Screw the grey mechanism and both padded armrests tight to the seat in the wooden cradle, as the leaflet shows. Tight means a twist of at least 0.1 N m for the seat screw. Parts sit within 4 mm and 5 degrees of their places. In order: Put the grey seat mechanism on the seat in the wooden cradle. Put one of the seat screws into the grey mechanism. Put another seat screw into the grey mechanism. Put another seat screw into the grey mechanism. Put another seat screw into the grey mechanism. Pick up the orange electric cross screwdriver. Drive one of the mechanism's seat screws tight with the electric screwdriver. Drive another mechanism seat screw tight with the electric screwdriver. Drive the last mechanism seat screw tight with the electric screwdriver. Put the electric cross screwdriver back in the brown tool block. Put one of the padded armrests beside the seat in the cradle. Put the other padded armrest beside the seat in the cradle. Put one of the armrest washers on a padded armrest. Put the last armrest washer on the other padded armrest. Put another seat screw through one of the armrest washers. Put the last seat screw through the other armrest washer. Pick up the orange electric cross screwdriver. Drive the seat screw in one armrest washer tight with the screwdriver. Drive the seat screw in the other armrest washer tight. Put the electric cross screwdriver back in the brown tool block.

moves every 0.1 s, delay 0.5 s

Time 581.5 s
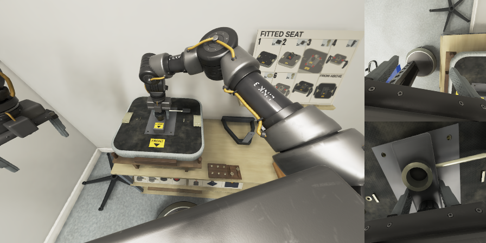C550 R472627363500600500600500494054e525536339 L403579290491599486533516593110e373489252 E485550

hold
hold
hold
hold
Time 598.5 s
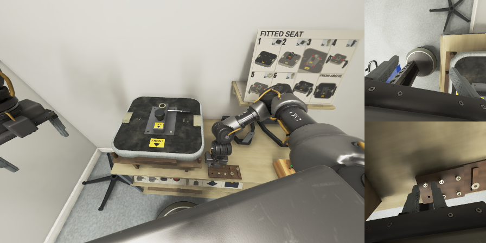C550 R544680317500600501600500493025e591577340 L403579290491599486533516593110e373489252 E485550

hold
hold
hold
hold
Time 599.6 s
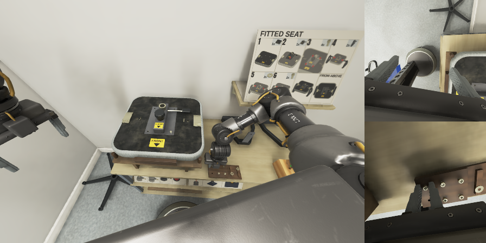C550 R544684317500600500600500494010e591579339 L403579290491599486533516593110e373489252 E485550

R501479500
R503479500
R505479501
R507478502
R511475504e511476501
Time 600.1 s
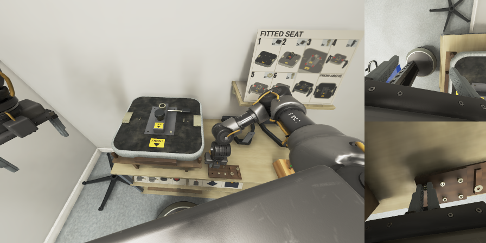C550 R544682317500600500600500494009e591579340 L403579290491599486533516593110e373489252 E485550

R515469506
R521461510
R525455513
R527451516
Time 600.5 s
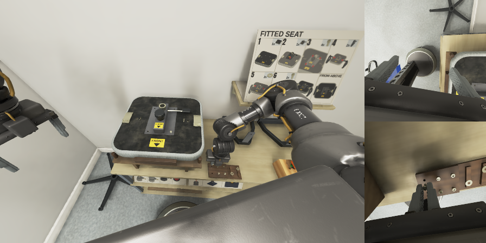C550 R545674317500600500600500494009e592573341 L403579290491599486533516593110e373489252 E485550

R526450518
R518451521e525458483
R508453524
R494455526
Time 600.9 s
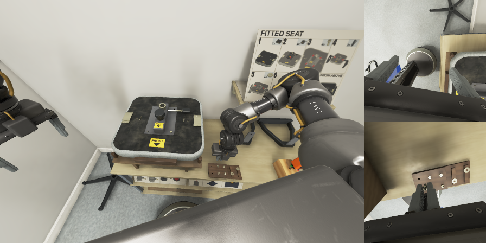C550 R552660320500600501600500494009e600562340 L403579290491599486533516593110e373489252 E485550

R481458527
R469462528
R461467528
R456471528
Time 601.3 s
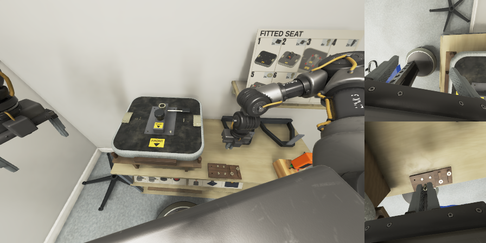C550 R560641328499600501600501494009e613546333 L403579290491599486533516593110e373489252 E485550

R454474527e456478514
R453476528
R453478529
R453479531
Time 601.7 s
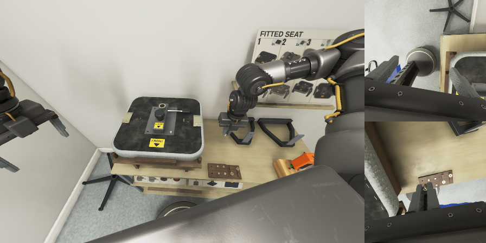C550 R552626338500600500600500494009e610534333 L403579290491599486533516593110e373489253 E485550

R454481532e450479504
R455484534e448480502
R455487536e447488502
R455493536e447500503
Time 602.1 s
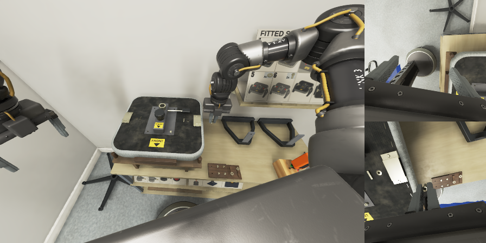C550 R535615349500600500600500494009e593525339 L403579290491599486533516593110e373489252 E485550

R455499535
R458504532
R462509528
R469513523
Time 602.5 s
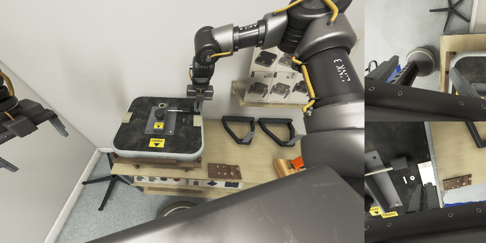C550 R517608362500600500600500494009e573518341 L403579290491599486533516593110e373489252 E485550

R476516517
R483518512
R488520509
R492519506
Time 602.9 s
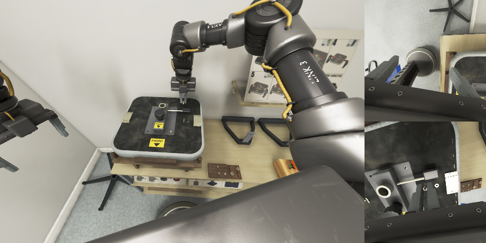C550 R500608375500600500600500494009e552519342 L403579290491599486533516593110e373489252 E485550

R495517504
R498514502
R499512501
R500508500
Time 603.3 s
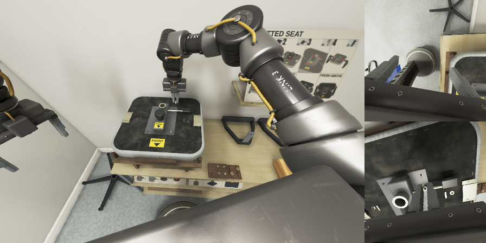C550 R490614381500600500600500494009e536526341 L403579290491599486533516593110e373489252 E485550

hold
hold
hold
hold
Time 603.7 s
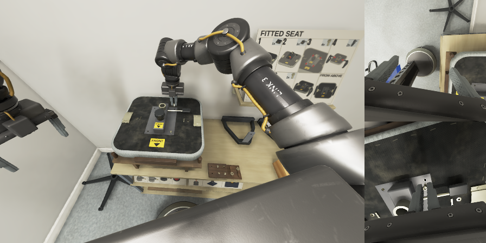C550 R488620383500600500600500494009e532532341 L403579290491599486533516593110e373489252 E485550

R500502500
R500504499
R500506499
R500506500
R500506500
R500506500
